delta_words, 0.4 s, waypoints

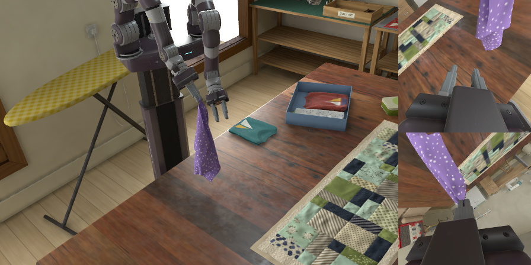R -68 773 1375, 49 68 -55, 87 -36 33, 2. L 20 972 1535, 14 64 -75, -93 35 12, 35. Base. Camera 1214, -5 56 83, 100 9 0

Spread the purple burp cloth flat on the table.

R right 0 tipnear 2 ccw 1 close 2 L right 1 down 1 near 1 tipleft 1 B499501500
